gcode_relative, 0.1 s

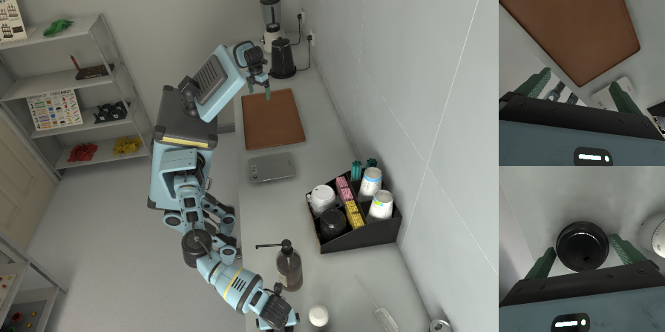R 322 -751 20, -1 21 -98, 100 4 -1, 104. L 381 282 247, 1 -1 -100, 64 -77 1, 110. Base. Camera 367 -1182 1165, -5 72 -69, 99 -7 -15

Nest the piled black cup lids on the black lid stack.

T1 G91 G1 X0.2 Y0.2 Z-1.5
